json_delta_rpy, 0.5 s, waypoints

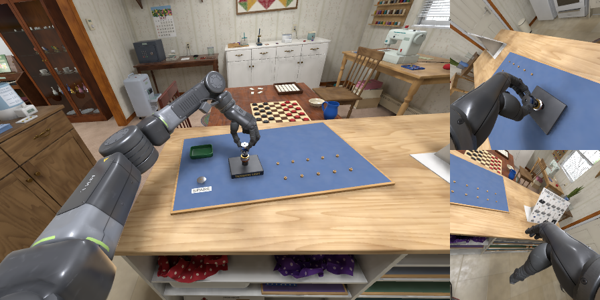R 428 -264 300, 0 0 -100, 100 0 0, 96, tips 15 -12 123, 21 106 124, 4 106 125, -13 107 122, -28 104 102. L 622 288 128, 0 -1 -100, -21 98 0, 17, tips 16 -32 124, 24 -63 124, 6 -64 124, -10 -40 63, -21 -39 56. Base. Head 31 29. Camera 160 54 492, 66 46 -60, 52 -85 -8

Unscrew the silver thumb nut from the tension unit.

{"right": {"position": {"x": 0.3, "y": -0.2, "z": -0.2}}, "left": {"position": {"x": 0.4, "y": 0.0, "z": 0.3}, "rotation": {"roll": 0.6, "pitch": 0.1, "yaw": 25.2}, "grip": 0.03, "thumb": {"thumb_x": -0.2, "thumb_y": -10.2, "thumb_z": -2.6}, "index": {"index_x": -1.1, "index_y": 3.5, "index_z": -0.5}, "middle": {"middle_x": 0.2, "middle_y": 3.3, "middle_z": -1.0}, "ring": {"ring_x": 0.1, "ring_y": -1.0, "ring_z": -5.8}, "little": {"little_x": -0.3, "little_y": -1.3, "little_z": -4.1}}}
